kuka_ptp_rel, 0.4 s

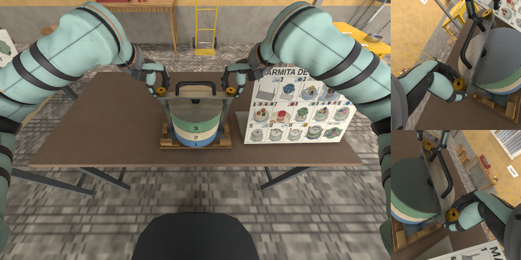R joints 81 59 -42 113 103 -97 63, 527 -114 234, -1 -1 -100, 83 56 -1, 34, tips 13 15 105, 18 62 105, 3 62 106. L joints 81 59 -42 114 102 -99 68, 526 113 235, 0 0 -100, -86 52 0, 33, tips 12 -17 104, 18 -63 106, 3 -63 105. Torso joints 179. Base. Head 0 43. Camera 183 0 504, 57 0 -82, 0 -100 0

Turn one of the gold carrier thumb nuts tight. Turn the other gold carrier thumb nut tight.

R: PTP_REL {A1 -3.54, A2 -6.57, A3 8.02, A4 -14.45, A5 22.21, A6 -5.26, A7 -46.06}
R: GRIP(34.6)
L: PTP_REL {A1 13.66, A2 -1.58, A3 -15.99, A4 1.67, A5 2.28, A6 -17.51, A7 48.24}
L: GRIP(33.8)
L: SET_index({index_x -1.2, index_y -0.8, index_z 0.0})
